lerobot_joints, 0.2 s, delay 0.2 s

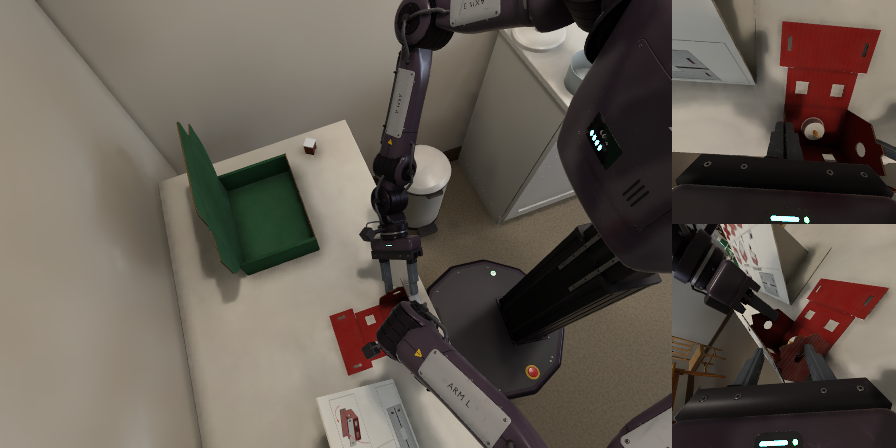R joints 49 43 -112 85 0 22 -99, 373 -34 94, 7 85 -53, 71 -41 -57, 58. L joints 57 25 -100 83 -61 -27 -29, 393 87 73, 0 0 -100, 11 -99 0, 2. Torso joints 936. Base. Camera 494 212 994, -1 -44 -90, -98 19 -9
{"right_j1.pos": 49.1, "right_j2.pos": 42.9, "right_j3.pos": -111.7, "right_j4.pos": 84.5, "right_j5.pos": 0.2, "right_j6.pos": 22.0, "right_j7.pos": -98.9, "right_grip.pos": 53, "left_j1.pos": 57.4, "left_j2.pos": 25.0, "left_j3.pos": -100.5, "left_j4.pos": 83.4, "left_j5.pos": -61.2, "left_j6.pos": -26.7, "left_j7.pos": -29.3, "left_grip.pos": 1, "t1.pos": 935.6, "forward.pos": 0.0, "left.pos": 0.0, "turn_left.pos": 0.0}

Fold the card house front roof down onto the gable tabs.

{"right_j1.pos": 48.6, "right_j2.pos": 40.9, "right_j3.pos": -111.3, "right_j4.pos": 81.3, "right_j5.pos": 0.2, "right_j6.pos": 23.2, "right_j7.pos": -98.5, "right_grip.pos": 52, "left_j1.pos": 57.4, "left_j2.pos": 25.1, "left_j3.pos": -100.6, "left_j4.pos": 83.4, "left_j5.pos": -61.0, "left_j6.pos": -26.5, "left_j7.pos": -29.6, "left_grip.pos": 0, "t1.pos": 935.5, "forward.pos": 0.0, "left.pos": 0.0, "turn_left.pos": 0.0}
